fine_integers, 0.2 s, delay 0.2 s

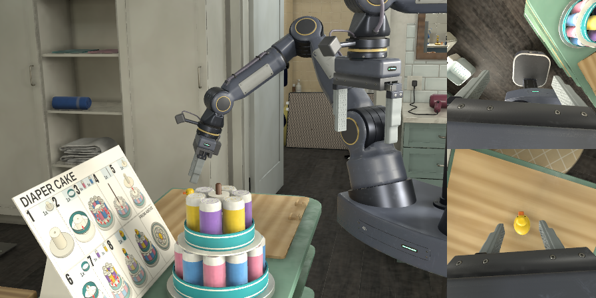R 386 -545 124, 31 -13 -94, -40 -92 0, 60. L 416 161 375, 0 0 -100, 0 -100 0, 110. Base. Camera 1102 884 576, -48 -85 -23, -87 50 -2
38646,-54510,12354,29647,-6121,5202,6043,41574,16082,37528,-31408,-2,28,11000,0,0,0

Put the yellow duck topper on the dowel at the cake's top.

38768,-54419,9853,29574,-6374,5168,6043,41584,16077,37524,-31420,-2,46,11000,-1,-3,1
